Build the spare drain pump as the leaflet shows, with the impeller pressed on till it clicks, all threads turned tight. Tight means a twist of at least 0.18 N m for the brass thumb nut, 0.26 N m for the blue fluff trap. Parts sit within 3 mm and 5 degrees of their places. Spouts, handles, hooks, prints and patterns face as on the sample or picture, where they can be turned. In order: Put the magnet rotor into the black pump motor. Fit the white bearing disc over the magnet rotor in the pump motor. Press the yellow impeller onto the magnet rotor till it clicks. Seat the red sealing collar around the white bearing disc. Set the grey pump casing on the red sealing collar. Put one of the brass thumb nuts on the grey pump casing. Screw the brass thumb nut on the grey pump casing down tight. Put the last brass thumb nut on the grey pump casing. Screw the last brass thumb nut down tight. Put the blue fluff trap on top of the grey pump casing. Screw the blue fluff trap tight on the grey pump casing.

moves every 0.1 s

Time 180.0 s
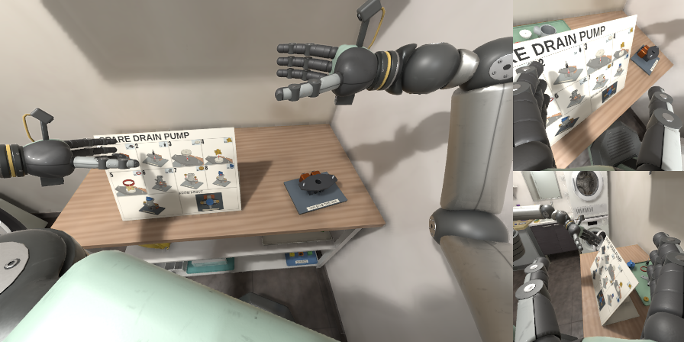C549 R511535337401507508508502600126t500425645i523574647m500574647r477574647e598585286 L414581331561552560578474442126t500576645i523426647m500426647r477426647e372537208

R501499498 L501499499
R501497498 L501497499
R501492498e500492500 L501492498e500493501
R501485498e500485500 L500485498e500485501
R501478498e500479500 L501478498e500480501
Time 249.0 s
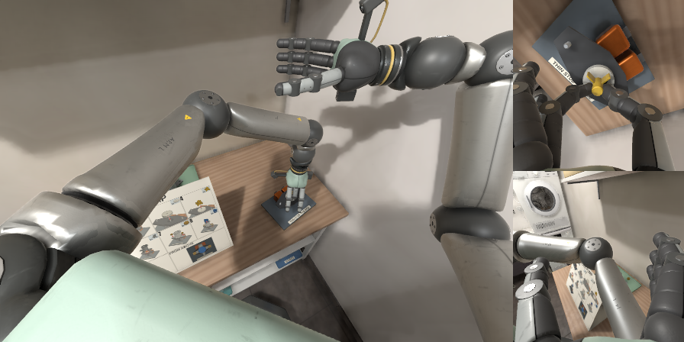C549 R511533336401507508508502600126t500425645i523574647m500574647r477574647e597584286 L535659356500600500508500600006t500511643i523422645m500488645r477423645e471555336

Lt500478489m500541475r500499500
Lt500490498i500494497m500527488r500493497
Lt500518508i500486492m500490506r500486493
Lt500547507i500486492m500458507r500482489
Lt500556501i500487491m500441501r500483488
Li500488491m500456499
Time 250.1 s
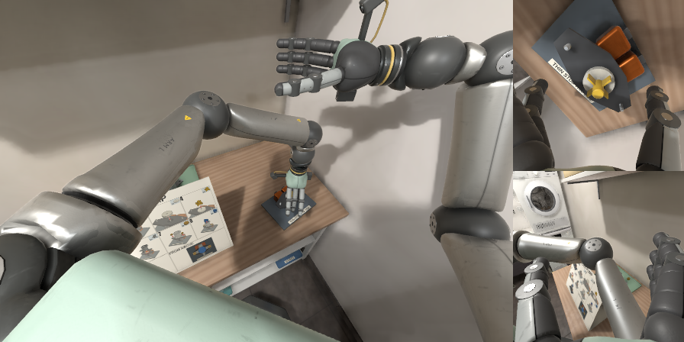C549 R511533336401507508508502600126t500425645i523574647m500574647r477574647e597584286 L534660356500600500508500600126t500574646i523399630m500427647r477398629e471555336

L495480501t500492499m500509500
L485476505500502500500t500491499m500510499
L471479511500505500500t500490499m500510499
L456488517500508500500t500492500m500510500
L446497521500510500500t500493500m500510500
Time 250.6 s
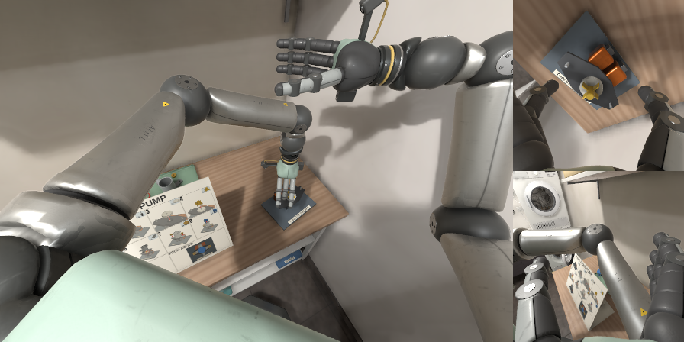C549 R511533336401507508508502600126t500425645i523574647m500574647r477574647e597584286 L523650361500600500515500599101t500561645i523397629m500442647r477398629e458548339

L443500522500510500500t500494500m500511500e459491504
L443500520500510500500t500494500m500512499e458493502
L443500518500511500500t500493499m500512494e458496500
L442501516500511500500t500492500m500511491e459494497
L441501514500510500500t500491500m500505495e462496495
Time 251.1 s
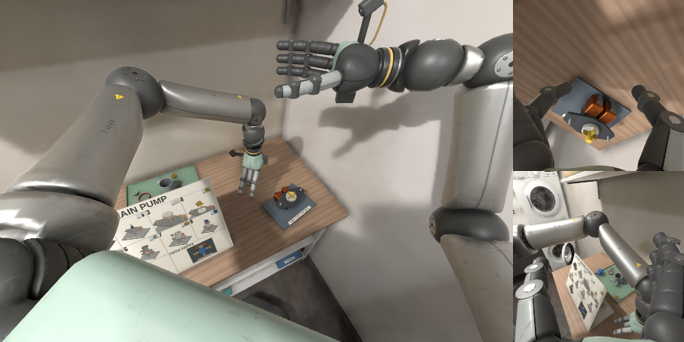C549 R511533336401507508508502600126t500425645i523574647m500574647r477574647e598584285 L492651372500600500534500594074t500552645i523397629m500461642r477398629e434545339

L440500513500510501500t500491497m500502496e461496493
L441500511500511501500t500491494
L440501509500511500500t500491491
L440502506500511500500t500495501i500502501m500509497r500501501
L440502505500511500500t500503502i500499500m500500499r500500501e463506486
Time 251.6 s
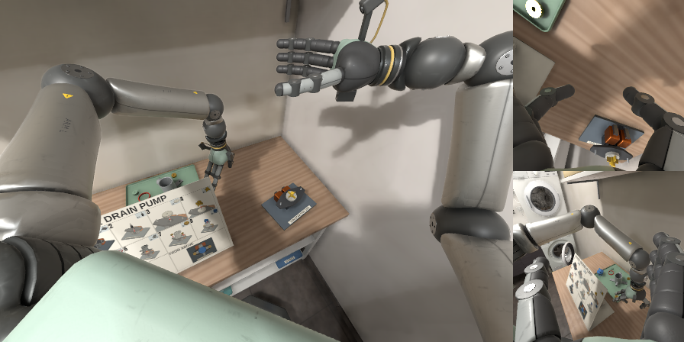C549 R511533336401507508508502600126t500425645i523574647m500574647r477574647e598584285 L463651377500600499550501587059t500540639i523398629m500463638r477398629e412543333

L440501503501511501500t500499496e464506484
L440502500501510501500t500493497i500501501m500506498r500502502e464511482
L441502498500510500500t500500497i500500501m500498500r500501500
L440502496500511500500t500500497r500500499
L440502494500511501500r500498499e471508479
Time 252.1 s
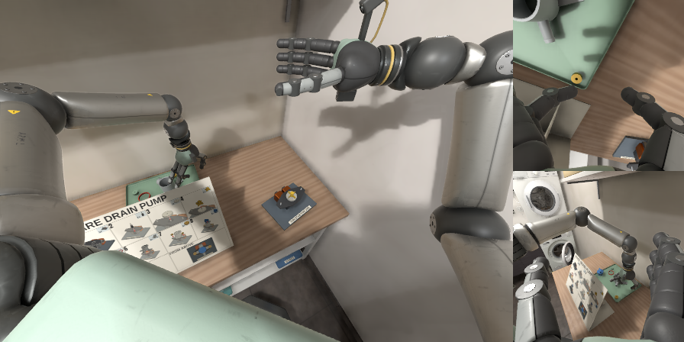C549 R511533336401507508508502600126t500425645i523574647m500574647r477574647e598584285 L427653378500600499568500573055t500538638i523398629m500466636r477399630e392546322

L442502492500511501500m500497501
L441503490500510501500
L441502489501510500500
L443503486501511500500
L442503484500511501500
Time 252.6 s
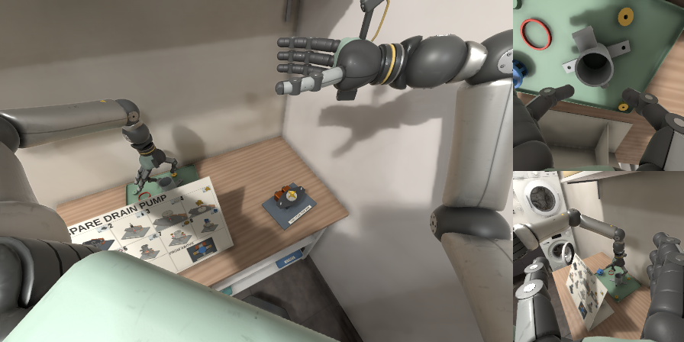C549 R511532336401507508508502600126t500425645i523574647m500574647r477574647e598584286 L395655372500600500581500558058t500538635i523398629m500463637r477397629e377550308

L443503484500510501500
L446505483500509501500
L454511484500508501500
L466518488500507501500
L483524494
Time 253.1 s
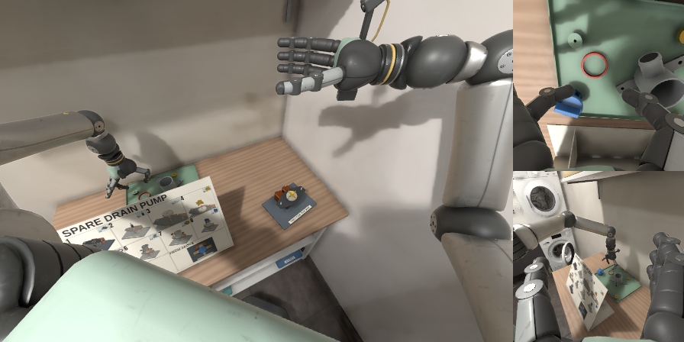C549 R511532336401507508508502600126t500425645i523574647m500574647r477574647e599584286 L370659365500600499589501545058t500538635i523398629m500463637r477397629e371553300

L495524498
L501519499
L502511498501500500500
L501503498
hold
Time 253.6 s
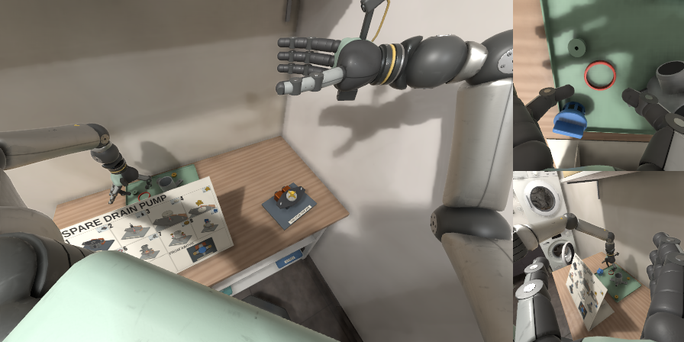C549 R511533336401507508508502600126t500425645i523574647m500574647r477574647e598584285 L367669364499600499590501543058t500538635i523398629m500463637r477397629e373555302

hold
hold
hold
hold
L502498499
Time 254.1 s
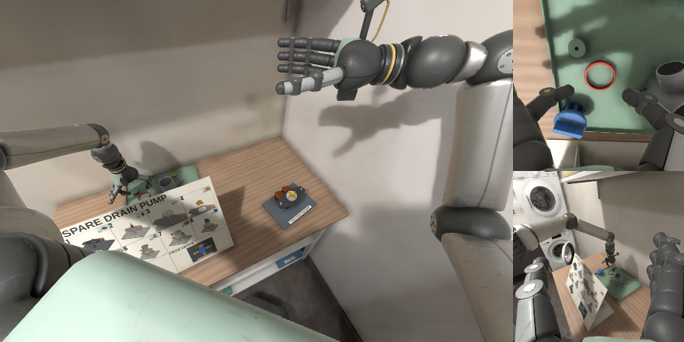C549 R511533336401507508508502600126t500425645i523574647m500574647r477574647e598584286 L367669365499600500590501543058t500538635i523398629m500463637r477397629e373555302

hold
L502498498
hold
hold
L501500499e505495508
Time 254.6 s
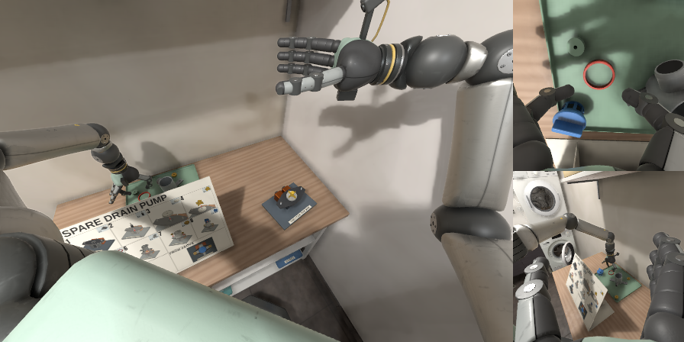C549 R511533336401507508508502600126t500425645i523574647m500574647r477574647e598584286 L368669365500600500590501543058t500538635i523398629m500463637r477397629e373555302

L501507499e507499509
L502515498e507507509
L501522497e507514508
L501522499e508514508
L501518499e508511509
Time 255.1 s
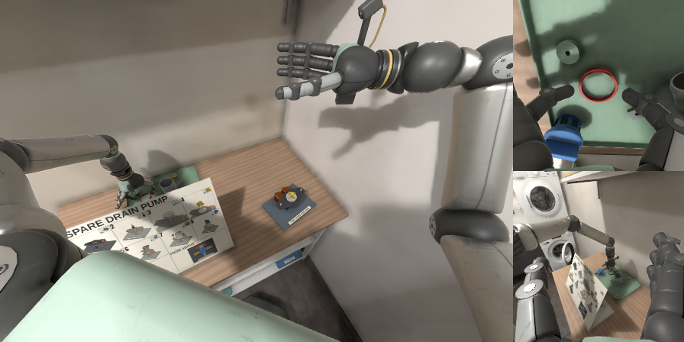C549 R511534336401507508508502600126t500425645i523574647m500574647r477574647e598585285 L368681364500600499590501543058t500538635i523398629m500463637r477397629e376560306

L501512498e506508506
L501505498
hold
hold
hold
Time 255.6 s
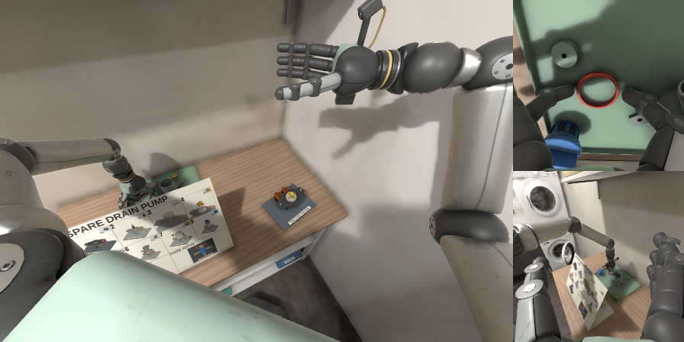C549 R511535336401507508508502600126t500425645i523574647m500574647r477574647e598585285 L368683365500600500590501543057t500538635i523398629m500463637r477397629e377562307

L500502498t500499498m500502498
L500503498t500495494m500505494
L500504498m500506494
L500503499m500505496
L500501499t500498499m500500499
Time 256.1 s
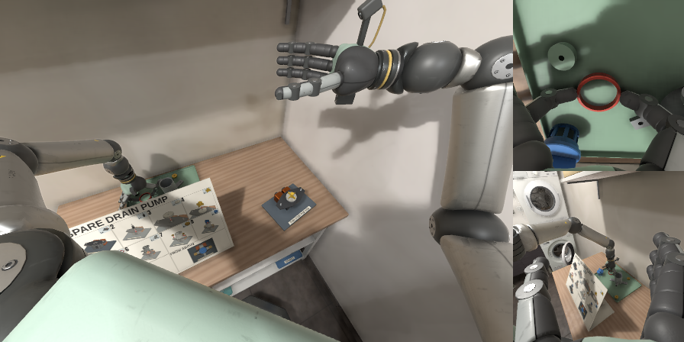C549 R511535336401507508508502600126t500425645i523574647m500574647r477574647e598585285 L368685364500600500590500543048t500534629i523398629m500468631r477397629e377563307

Lt500501505i500502501m500503500r500502502
L500499498i500505504r500505504
Lt500499502i500506505m500504499r500506505
L500499498
L500492498i500505504r500506504
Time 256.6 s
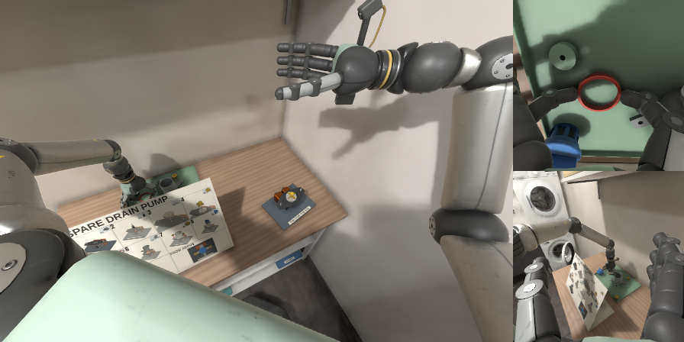C549 R511535336401507508508502600126t500425645i523574647m500574647r477574647e598585285 L368684364500600500590500543048t500535631i523404634m500469631r477403634e377563307

L500482498i500505504r500505504
L501467499r500505503
L505457499
L518454503500498500500
L533459508499496500500
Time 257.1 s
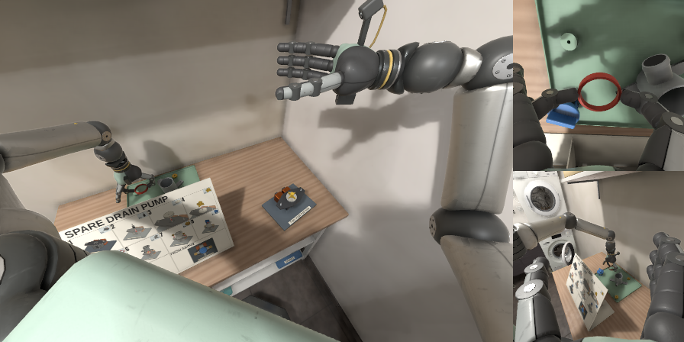C549 R511534336401507508508502600126t500425645i523574647m500574647r477574647e599585285 L373665366500600500589500545048t500535632i523408638m500469630r477409638e372557301

L546472513499494500500
L555486515499493500500
L559492515500493500500
L560493513500493500500
L560493510500492500500e524496528
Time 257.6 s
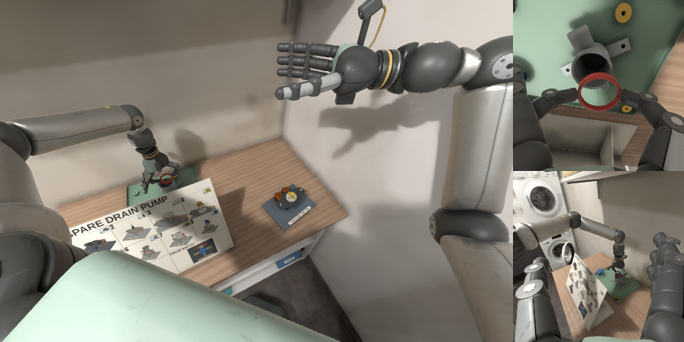C549 R511535336401507508508502600126t500425645i523574647m500574647r477574647e598585285 L399659373499600500584501555048t500535632i523408638m500469630r477409637e379555310

L561493509500492499500
L560493508500492499500
L561494506500493499500
L560494503500493500500
L560494501500492500500
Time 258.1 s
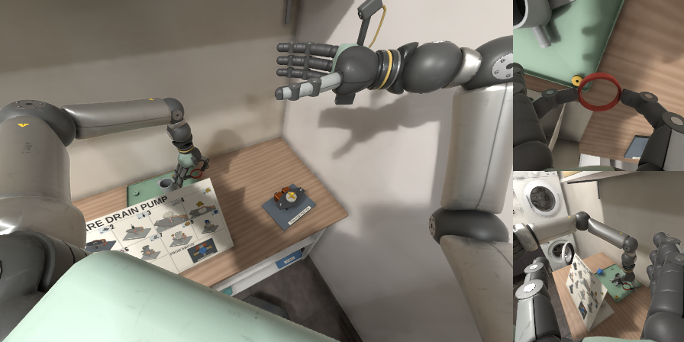C549 R511535336401507508508502600126t500425645i523574647m500574647r477574647e598585285 L435656378499600500574501568048t500535632i523408638m500469630r477409637e393554323

L561495499500492500500
L562495497500492500500e539501523
L561495495500492500500e540499519
L561495493500492499500e541496520
L559496491500493499500e543495517
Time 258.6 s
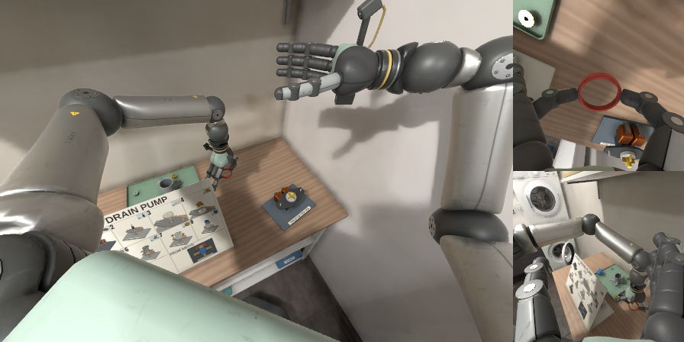C549 R511535336401507508508502600126t500425645i523574647m500574647r477574647e598585285 L468654376500600499563501578048t500535632i523408638m500469630r477409637e412554334

L559496489500493500500e545498514
Re500500502 L559496487500492500500e548495512
L559497485500492500500e549496509
L559495484500492500500
L559498481500492500500
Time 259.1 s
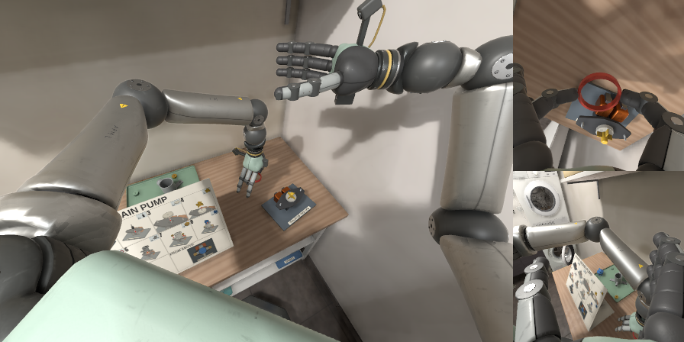C549 R511535336401507508508502600126t500425645i523574647m500574647r477574647e598585285 L496653370499600499552501586048t500535632i523408638m500469630r477409637e437552339

Re500499501 L558498479500493499500e552498500
L554499479500493499500e551496497
Re501498500 L550500479500493500500
L544504480500494500500
L535509483500496500500
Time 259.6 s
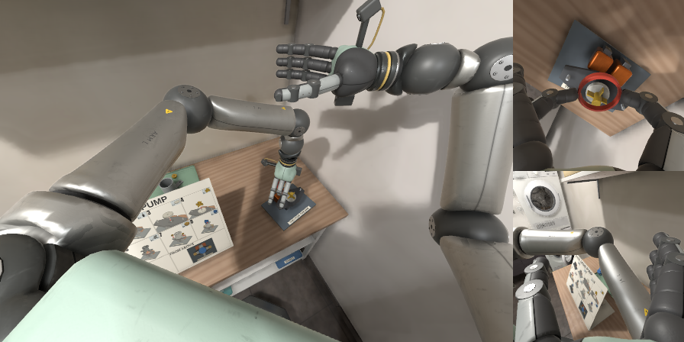C549 R511535336401507508508502600126t500425645i523574647m500574647r477574647e597585285 L527654359499600499539501592048t500535632i523408638m500469630r477409637e461554338

L527507488501497499500
L518508489
L510505493500498500500
L504502496
hold
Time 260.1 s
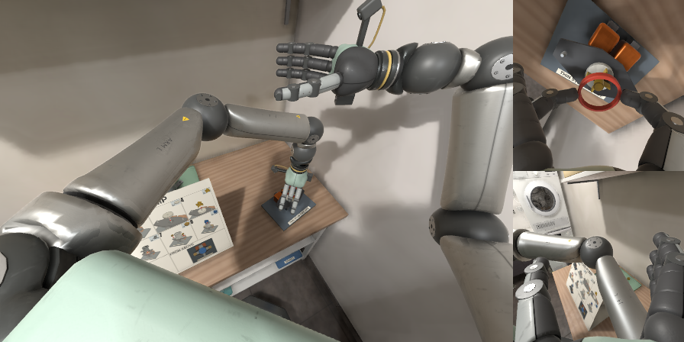C549 R511535336401507508508502600126t500425645i523574647m500574647r477574647e597585285 L534657356499600499536501593048t500535632i523408638m500469630r477409637e470557336

hold
L499499499
hold
L498499499
L498500499
L498500499
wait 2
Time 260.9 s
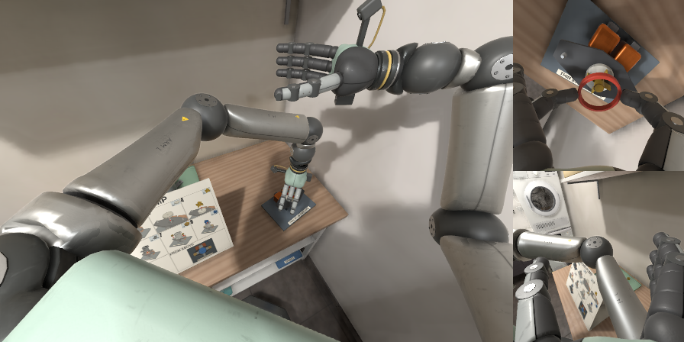C549 R511535336401507508508502600126t500425645i523574647m500574647r477574647e597585285 L534658356499600499536501593048t500535632i523408638m500469630r477409637e469557336

hold
L499505499
L499510500
L499513500
L499512500
L499510499e506503498
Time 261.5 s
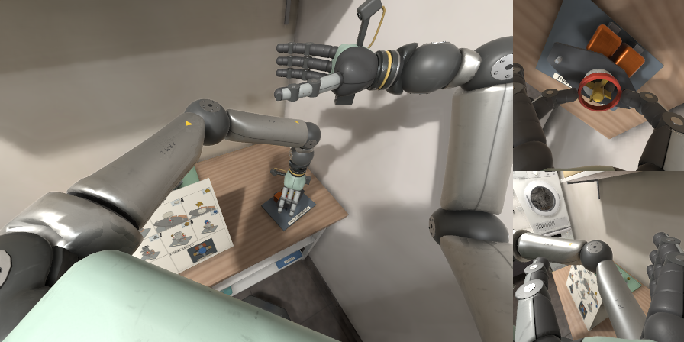C549 R511535336401507508508502600126t500425645i523574647m500574647r477574647e597585285 L534663356499600499536501593048t500535632i523408638m500469630r477409637e470560335

L499507499e504502498
L499503499
L499501499
hold
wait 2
L499500498
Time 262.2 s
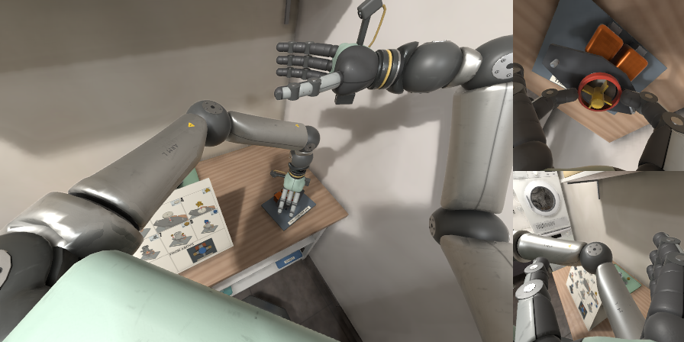C549 R511534336401507508508502600126t500425645i523574647m500574647r477574647e597585285 L534665356499600499536501593048t500535632i523408638m500469630r477409637e471560335

L499502498
L499503499
L499503499
L499504499
L499505499
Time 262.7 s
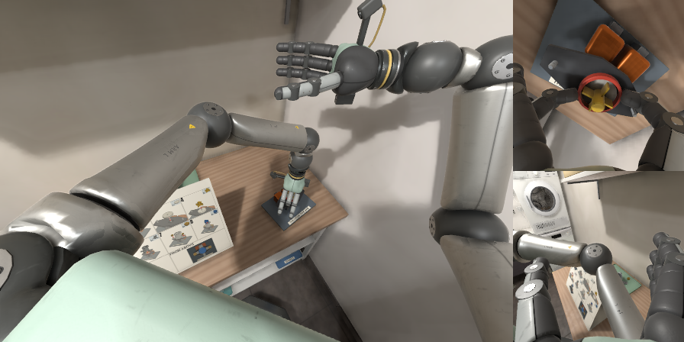C549 R511534336401507508508502600126t500425645i523574647m500574647r477574647e597585285 L534667356499600499536501593048t500535632i523408638m500470630r477409637e471562335

L499504499
L499502499
hold
hold
L499497499
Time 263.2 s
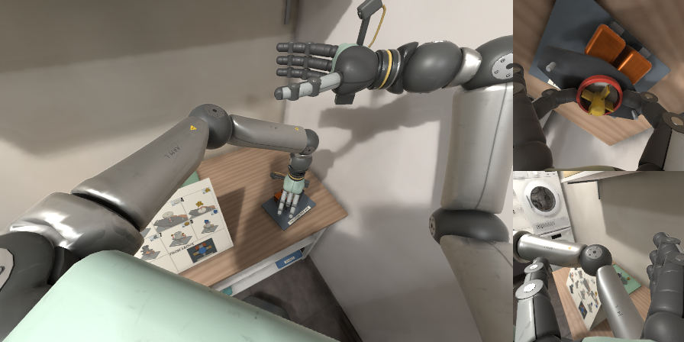C549 R511534336401507508508502600126t500425645i523574647m500574647r477574647e597585285 L534668356499600499536501593048t500535631i523408638m500469630r477409637e472562335

L499493499
L499489499
L499486499t500497498m500503500r500500501
L499481498
L499477498m500503499r500501501
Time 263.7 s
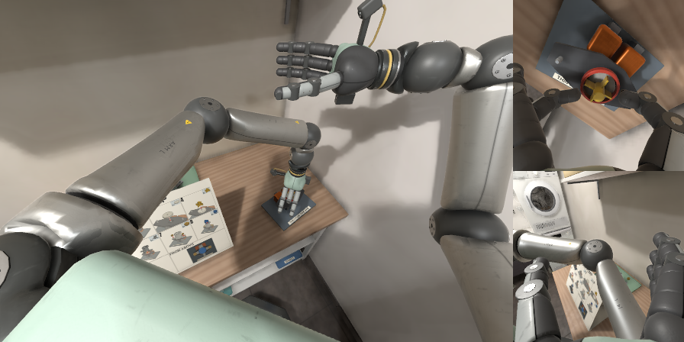C549 R511534336401507508508502600126t500425645i523574647m500574647r477574647e597585285 L534661356499600499536501593043t500533630i523408638m500472630r477408638e470559335

L499479499t500498498r500501500
L499486499i500489491m500502501r500489491
L499492499t500497499m500504501
Lt500495500
Lt500494500m500505500
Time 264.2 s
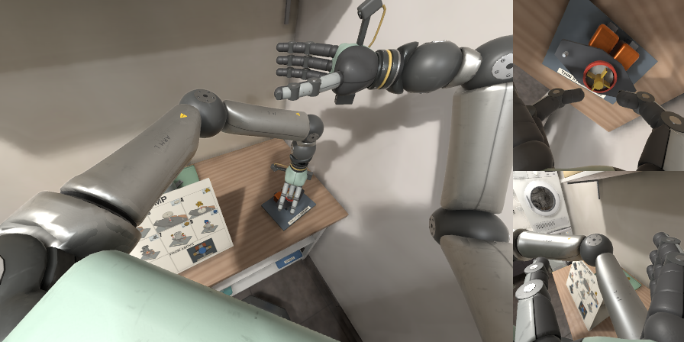C549 R511534336401507508508502600126t500425645i523574647m500574647r477574647e597585285 L534655356499600499536501593035t500530629i523398630m500476630r477398630e469555336

Lt500495500i500499499m500505500
Lt500496500m500505500
Lt500496500m500505500
L499499499m500505500
Lt500496500m500505500
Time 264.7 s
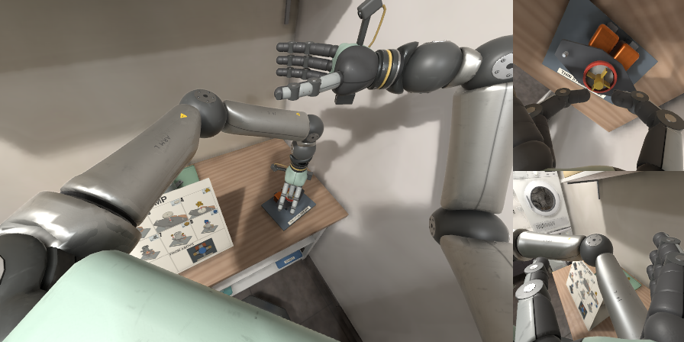C549 R511534336401507508508502600126t500425645i523574647m500574647r477574647e597585285 L534655356499600499536501593024t500524629i523398629m500483630r477398629e469555336

Lt500496500m500505500
Lt500495499m500505500
Lt500495499m500505500
Lt500495499m500505500
Lt500496500m500505500
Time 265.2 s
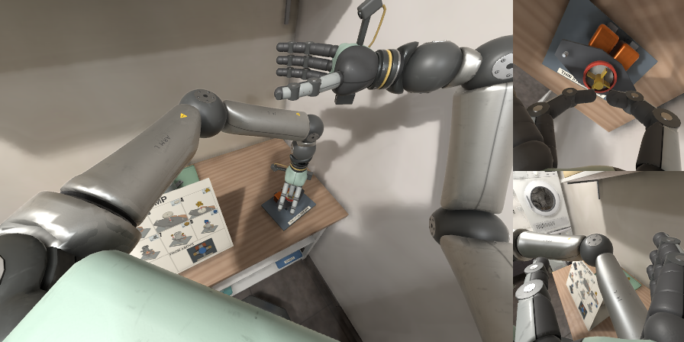C549 R511534336401507508508502600126t500425645i523574647m500574647r477574647e597585285 L534655356499600499536501593010t500518629i523398629m500491631r477398629e469555336

Lt500496500m500505500
Lt500496500m500505500
Lt500495500
Lt500495500
L499500499t500501500m500491500
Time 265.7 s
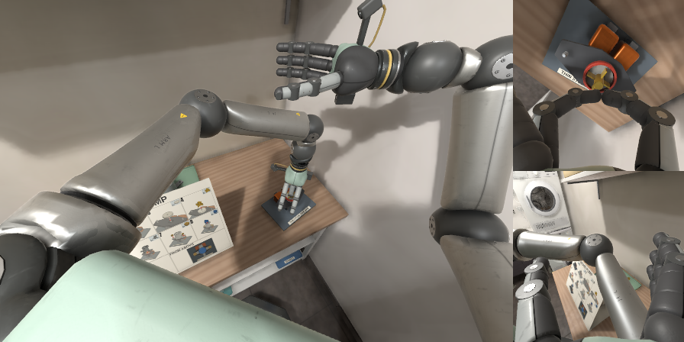C549 R511534336401507508508502600126t500425645i523574647m500574647r477574647e597585285 L534655356499600499536501593000t500513629i523398629m500496631r477398629e469555336

L499502499t500505500m500487500
L499503499t500509500m500485500
L499503499t500511500m500487500
L499503499t500512500m500488500
L499503499t500513500m500488500
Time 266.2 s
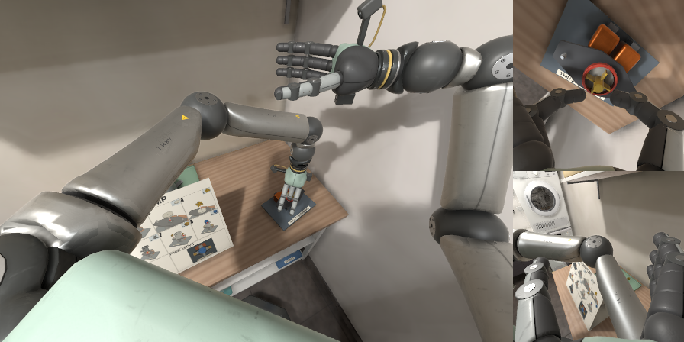C549 R511534336401507508508502600126t500425645i523574647m500574647r477574647e597585285 L534657356499600499536501593030t500524629i523398629m500476631r477398629e469556336

L499503500t500513503m500488503
L499503500t500512507m500488507
L499502499
L500501499t500505504m500496504
L500501499
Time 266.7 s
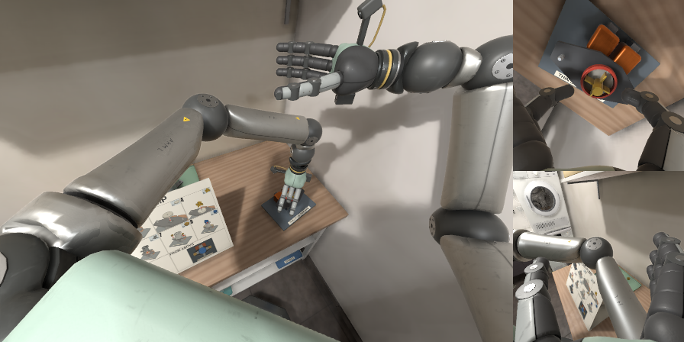C549 R511534336401507508508502600126t500425645i523574647m500574647r477574647e597585285 L534659356499600499536501593057t500538635i523398629m500463637r477398629e470557336

L499502499
L499502499
L499502499
L499503499
L499506499
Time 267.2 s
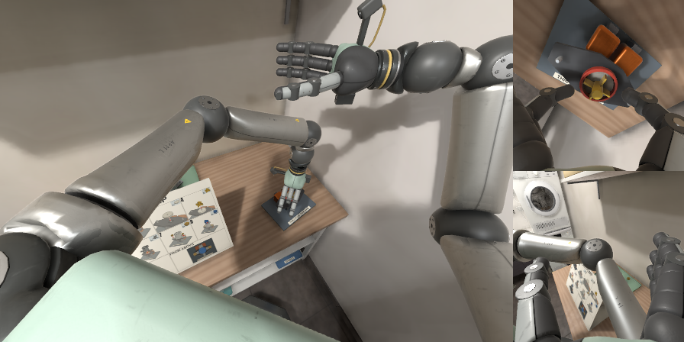C549 R511534336401507508508502600126t500425645i523574647m500574647r477574647e597585285 L534661356499600499536501593058t500538636i523398629m500463638r477398629e470558336

L499509499
L499510499
L499509499
L499508499
L499506499
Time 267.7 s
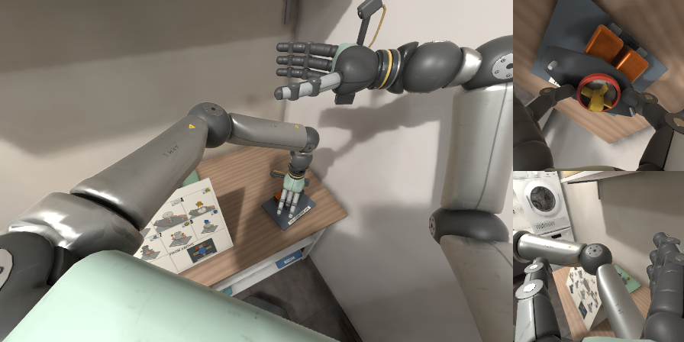C549 R511534336401507508508502600126t500425645i523574647m500574647r477574647e597585285 L534666356499600499536501593057t500538636i523398629m500463638r477398629e471561335

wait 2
Lt500501501
hold
Lt500497495m500503495
L499501499t500495493m500505493
Lt500496494
Lm500505497
